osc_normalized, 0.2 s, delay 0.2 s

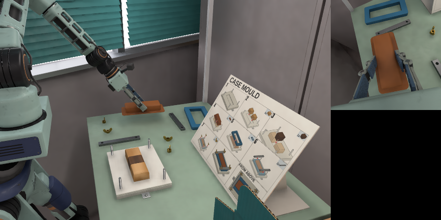R 456 299 84, 60 -7 -80, -12 -99 0, 56. Base. Camera 218 -787 568, 28 86 -42, 95 -31 -1

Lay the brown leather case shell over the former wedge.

[0.078, -0.082, 0.044, -0.001, -0.003, 0.187, 0.32, 0.000, 0.000, 0.000]
